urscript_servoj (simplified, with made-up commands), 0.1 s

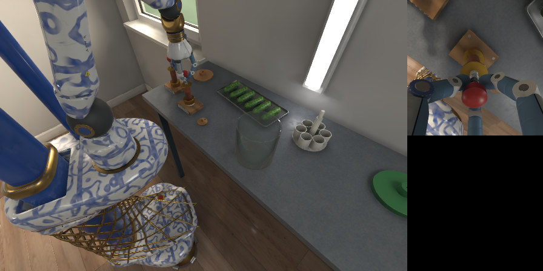R joints 17 13 54 118 -14 53 103, 383 197 157, 4 2 -100, 52 -85 0, 13, tips 0 -16 145, 13 7 145, -12 7 144. Torso joints 518. Base. Camera 233 -481 572, 18 64 -75, 93 -37 -9
servoj([0.3036, 0.2253, 0.9511, 2.0527, -0.2365, 0.9254, 1.7949])
rq_move(232)
set_thumb([0.000, -0.016, 0.145])
set_index([0.013, 0.007, 0.145])
set_middle([-0.012, 0.007, 0.144])
set_torso([0.518])
set_base([0.000, 0.000, 0.0000])

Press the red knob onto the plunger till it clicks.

servoj([0.3049, 0.2234, 0.9518, 2.0522, -0.2347, 0.9259, 1.7927])
rq_move(228)
set_thumb([0.000, -0.016, 0.146])
set_index([0.014, 0.007, 0.145])
set_middle([-0.013, 0.007, 0.145])
set_base([0.000, 0.000, 0.0001])
